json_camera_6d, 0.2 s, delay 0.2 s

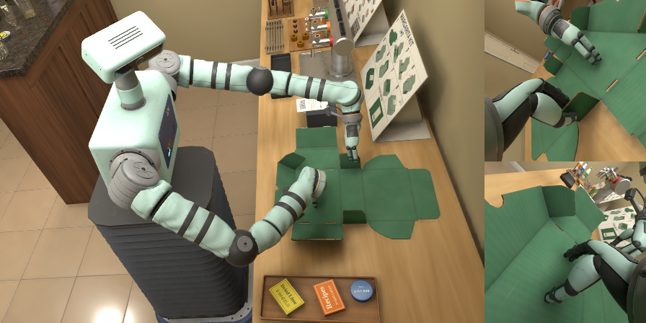R 242 105 1396, 19 68 71, 29 -73 62, 73, tips 11 -3 104, 18 82 106, 2 83 104. L 363 -17 1420, 28 68 68, 12 -72 68, 13, tips 13 -26 104, 18 -49 106, 4 -53 105. Base. Camera 1116, -18 -68 -71
{"right": {"position": [0.242, 0.105, 1.396], "rotation": [-0.940, -0.089, 0.331, 0.288, -0.728, 0.622], "gripper": 0.073, "thumb": [0.011, -0.003, 0.104], "index": [0.018, 0.082, 0.106], "middle": [0.002, 0.083, 0.104]}, "left": {"position": [0.363, -0.017, 1.420], "rotation": [-0.953, 0.112, 0.281, 0.116, -0.724, 0.680], "gripper": 0.013, "thumb": [0.013, -0.026, 0.104], "index": [0.018, -0.049, 0.106], "middle": [0.004, -0.053, 0.105]}, "base": [0.000, 0.000, 0.000]}

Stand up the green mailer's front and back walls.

{"right": {"position": [0.242, 0.114, 1.403], "rotation": [-0.941, -0.093, 0.325, 0.287, -0.725, 0.626], "gripper": 0.072, "thumb": [0.013, -0.002, 0.105], "index": [0.018, 0.081, 0.106], "middle": [0.004, 0.082, 0.105]}, "left": {"position": [0.366, -0.015, 1.422], "rotation": [-0.953, 0.112, 0.281, 0.115, -0.726, 0.678], "gripper": 0.000, "thumb": [0.013, -0.033, 0.105], "index": [0.018, -0.042, 0.106], "middle": [0.004, -0.047, 0.105]}, "base": [0.000, 0.000, 0.000]}
